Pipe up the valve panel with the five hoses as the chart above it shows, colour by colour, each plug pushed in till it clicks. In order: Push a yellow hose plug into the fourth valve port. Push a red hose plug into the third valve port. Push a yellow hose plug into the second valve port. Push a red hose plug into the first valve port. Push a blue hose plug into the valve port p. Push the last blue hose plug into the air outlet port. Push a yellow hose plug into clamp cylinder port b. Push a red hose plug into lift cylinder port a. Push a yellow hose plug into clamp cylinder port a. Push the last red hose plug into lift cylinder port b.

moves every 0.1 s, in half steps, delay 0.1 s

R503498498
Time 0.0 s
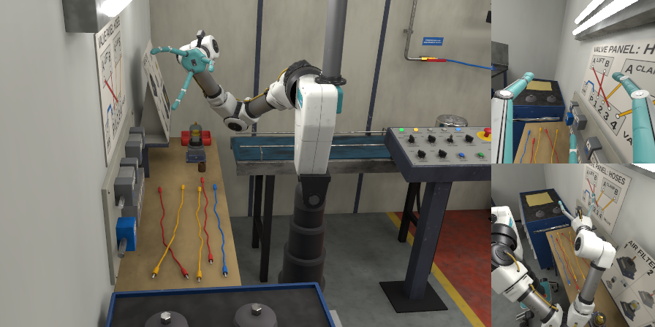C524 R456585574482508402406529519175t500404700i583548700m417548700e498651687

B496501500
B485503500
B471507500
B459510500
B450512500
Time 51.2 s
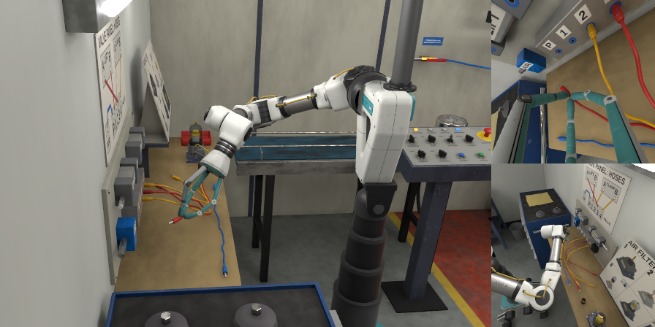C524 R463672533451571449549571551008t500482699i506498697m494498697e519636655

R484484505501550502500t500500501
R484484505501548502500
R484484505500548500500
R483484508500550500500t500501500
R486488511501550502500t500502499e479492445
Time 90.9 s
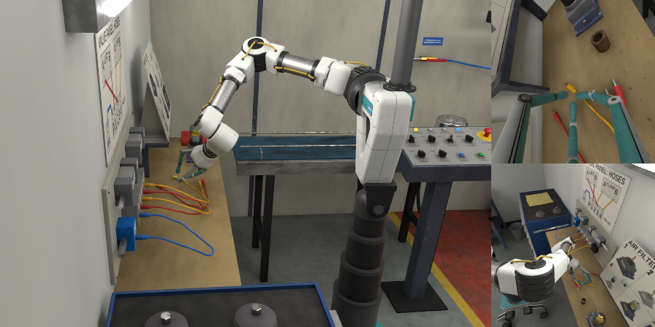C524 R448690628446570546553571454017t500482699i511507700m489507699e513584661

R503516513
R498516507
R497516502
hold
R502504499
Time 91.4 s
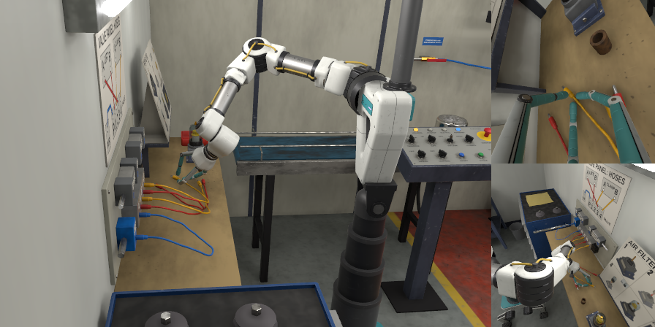C524 R448693631445570545554571455017t500482699i511507700m489507699e514585662

hold
Ri501501500
Ri501502500m499501501
Ri502503500
Ri480491491m520489492
Ri479490491m521489491
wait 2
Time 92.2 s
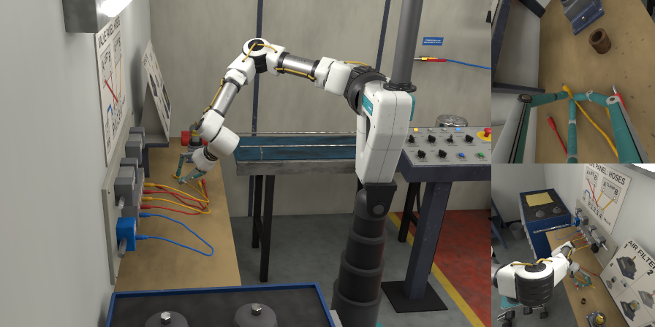C524 R448694631445570545554571455007t500482699i506500697m494499697e514586662

hold
hold
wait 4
R502474499500496500500
R503446498500490500500
R506414495500480500500
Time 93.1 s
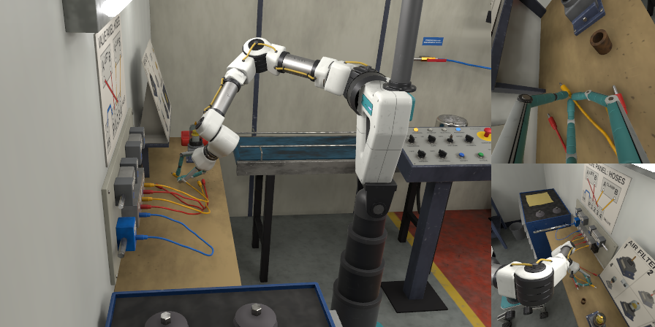C524 R448692631444570544555571456008t500482699i506499696m494498697e514585663

R511394491500472500500
R516380485501464502500e566450578
R517372476501458502500e575450579
R521368468501456502500e578450573
R521364463501454502500e581444564
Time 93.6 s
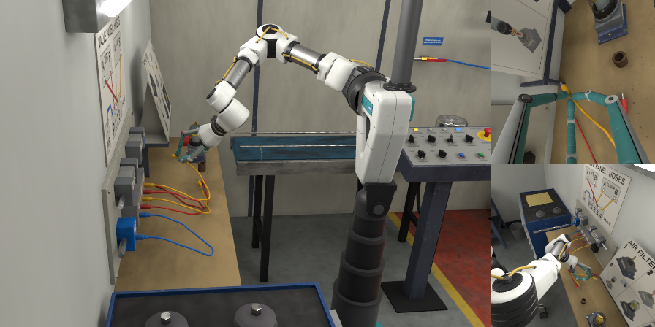C524 R449670628435570530563571470008t500482699i506499696m494498697e525575675

R525366457501454502500t500501500m516497494e581450561
R524368453501454502500e579458555
R520378441501456502500e564464539
R513396423500456500500e543470522
R503434404500456500500e510478497
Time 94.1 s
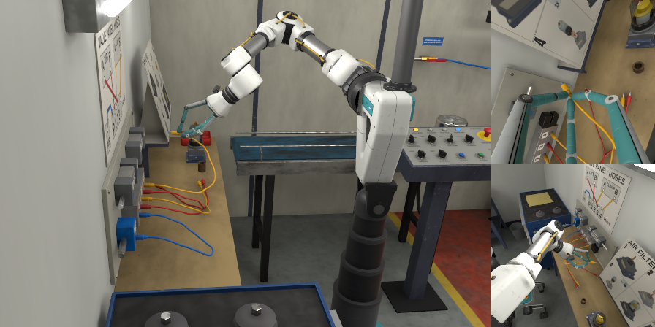C524 R453644617428569509569572492007t500482699i506499696m494498697e540564685

R491472395500458500500t500500501e485490484
R476502402500462503500e470502475
R461516419500466503500
R452516446500474503500t500500499
R451514470498484501500
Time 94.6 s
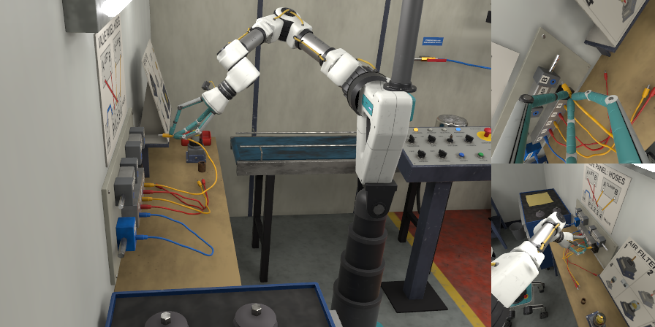C524 R449640597428569489568573511007t500482700i506499696m494498697e537561681

R464508487t500500498
R482504494500496500500
hold
Rt500500501
hold
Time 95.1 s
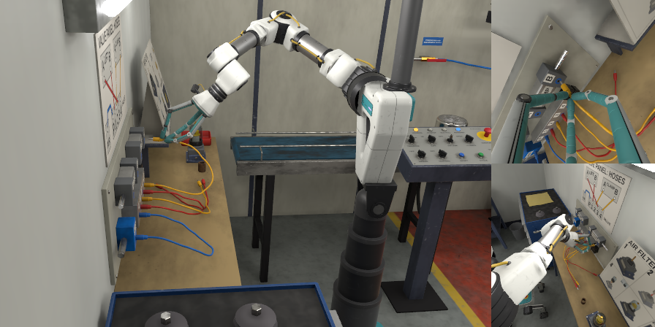C524 R443641594429569485567573515007t500482698i506499696m495498697e534563679

R502498499
hold
hold
hold
hold
hold
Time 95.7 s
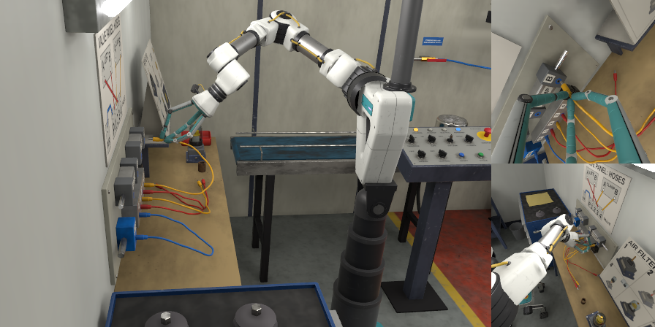C524 R443641594429569485567573515007t500482699i506499696m495498697e534563679

R500498497500496497500
R495498497501490494500
R490500497501486494500
R490498497501486494500
R488498497499490496500
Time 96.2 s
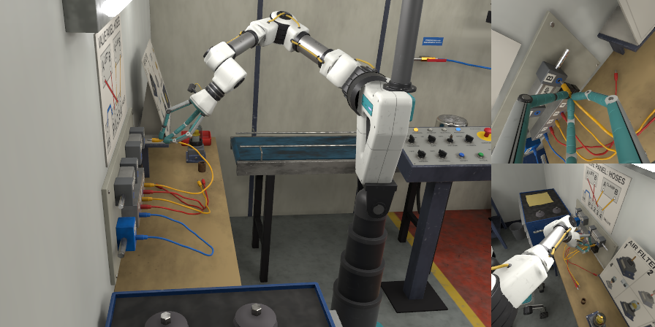C524 R442642594432571482568571518007t500482699i506499696m495498697e534564680

R486496496e500500500
R485496494e496500495
R485494494
R483494495
R482494496
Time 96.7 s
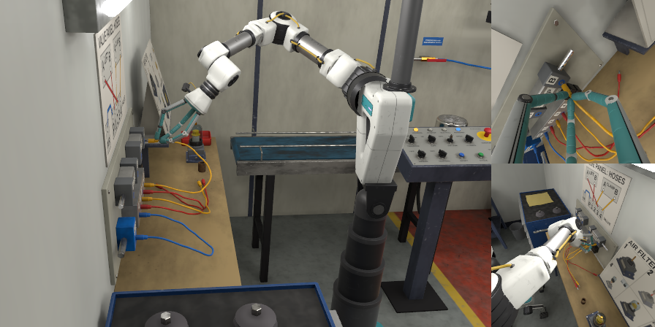C524 R439642594434572479569570520007t500482699i506499696m495498697e534564680

R481494495
R478494495
hold
hold
R492496496501500502500
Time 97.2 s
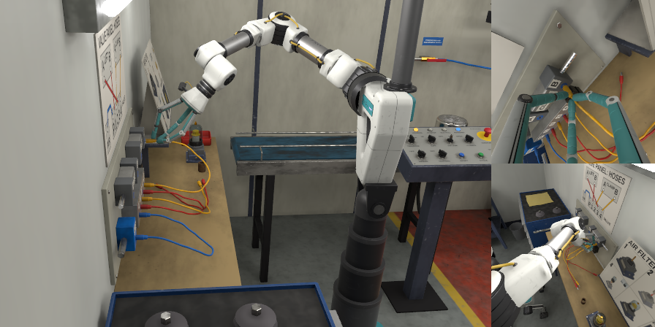C524 R436641593434572479569569520007t500482699i505502697m494501697e533564678

hold
hold
hold
R491496495
R486496496
R483494495
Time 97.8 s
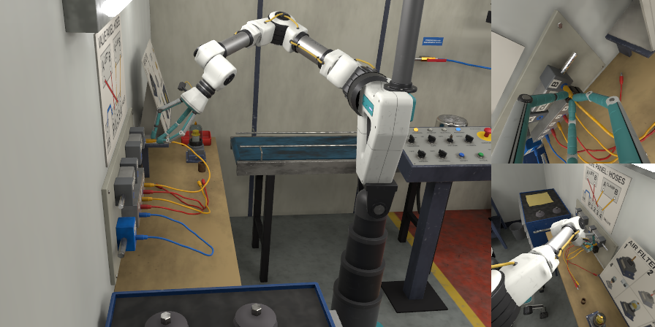C524 R436641593434572480569569521007t500482699i505503696m494501697e532564678

R481494495
R478492495
R475494494
R473492495i485491493
R472492497
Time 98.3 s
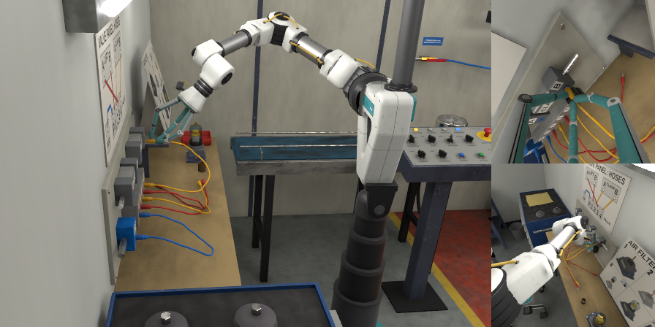C524 R434641593434573480569569521010t500482699i504507697m493505698e531564677

R472494494
R472494494i485489493
R469496494
R467496493
R498502497500500500500
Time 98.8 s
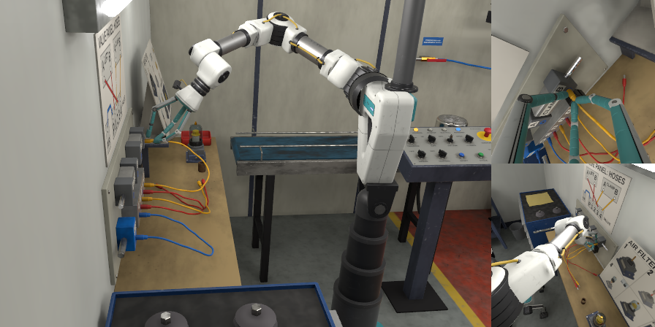C524 R432640593435573480570569521014t500482699i503511696m492508698e530564676

hold
R498502497
hold
hold
hold
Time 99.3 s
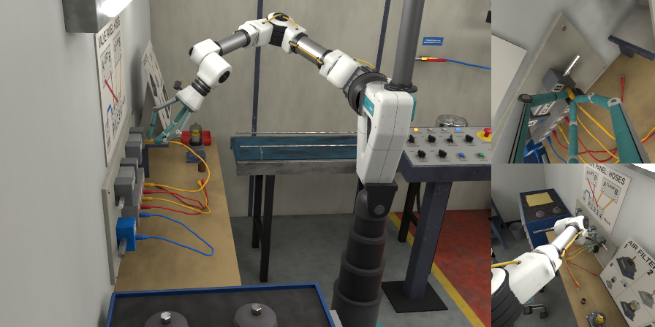C524 R433640593435573480570568521010t500482699i504507696m493505698e530565676

R498500497i484489492
R503502498i483489492
R503502498i483490492
hold
hold
hold
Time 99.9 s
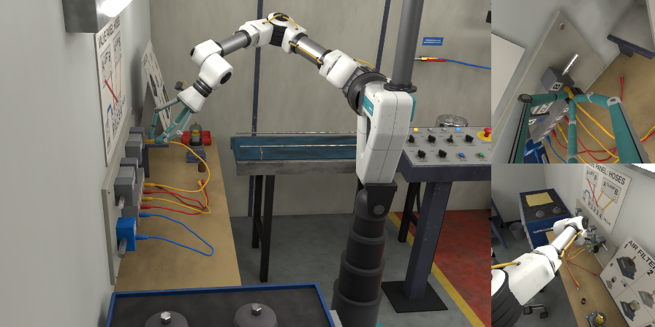C524 R434641593435573480570568521008t500482699i504505696m493502697e531565677

Ri504501502m498503501
Ri506502503m496504502
Ri506502503m496504502
Ri504500502
hold
R506496498
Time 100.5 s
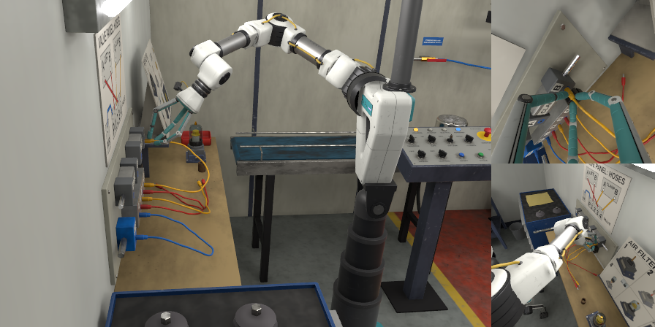C524 R433641593435573480570568521016t500482699i510507699m489506699e531565677

hold
hold
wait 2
R518476501t500501500i503502500m497502500
R535458508501502502500
R546462535499506506500e547488540
